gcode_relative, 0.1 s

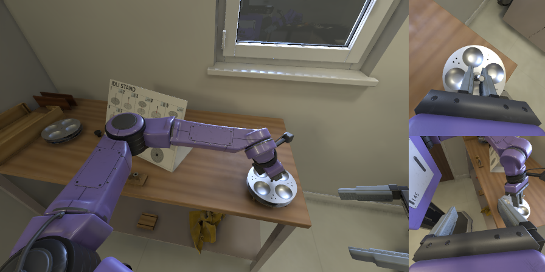R 364 -140 1091, -5 83 -56, 98 14 12, 94. L 560 -17 918, 37 -38 -85, -72 -69 0, 17. Base. Head 27 41. Camera 126 38 1413, 67 34 -66, 45 -89 0

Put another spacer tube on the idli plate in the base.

T2 G91 G1 X-0.8 Y-0.4 Z-1.6 A0.0 B0.0 C0.0 S30.5
